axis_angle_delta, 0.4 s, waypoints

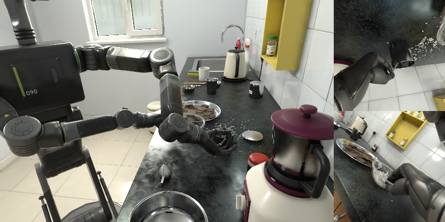R 323 404 960, 10 57 -82, 15 80 58, 0, tips 14 41 124, 20 54 125, 3 57 125, -12 63 121, -28 53 109. L 562 479 1007, 15 98 10, -29 -5 96, 0, tips 18 -41 124, 19 -54 121, 3 -48 117, -12 -73 122, -28 -75 109. Camera 980 -40 1410, -76 50 -42, 57 82 -6

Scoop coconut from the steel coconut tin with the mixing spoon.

right position: 0.0 0.0 0.0; rotation: 0.90 -0.28 0.34 0.1; thumb: 0.1 1.6 -0.6; index: 0.0 -1.5 -0.7; middle: 0.0 -0.2 -0.1; ring: 0.0 -0.1 0.0; little: 0.0 0.0 0.0
left position: 0.0 0.0 0.0; thumb: 0.0 -2.3 -1.0; index: 0.1 1.1 -0.5; middle: 0.1 0.6 -0.5; ring: 0.0 0.0 0.0; little: 0.0 -0.1 0.0
